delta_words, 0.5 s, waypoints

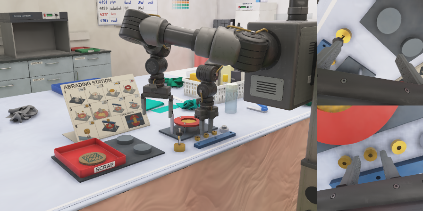R 221 565 1503, 0 100 0, 84 0 54, 40. L -13 424 1362, 0 100 0, -93 0 37, 110. Base. Camera 596, 0 28 96, 100 2 0

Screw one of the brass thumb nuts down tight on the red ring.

R down 16 away 1 tipaway 0 L away 1 tipright 1 B500500500
